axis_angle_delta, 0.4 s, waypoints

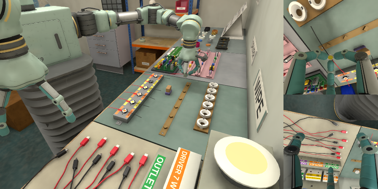R 433 -132 224, 0 0 -100, 0 100 0, 142, tips 0 -82 147, 71 41 147, -71 41 147. L 433 514 70, 0 2 -100, 39 -92 -2, 17, tips 0 17 133, 15 -8 132, -13 -8 133. Base. Camera 837 -156 470, -62 55 -56, 69 72 -6

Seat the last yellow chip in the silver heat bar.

right position: 0.0 0.0 0.0; rotation: 0.99 0.02 -0.10 0.1
left position: -11.7 -9.1 2.4; rotation: 0.80 0.38 -0.47 5.1; gripper: 0.2; thumb: 0.0 -0.2 -0.1; index: -0.2 0.2 -0.1; middle: 0.2 0.2 -0.1
base: 0.0 0.0 0.0
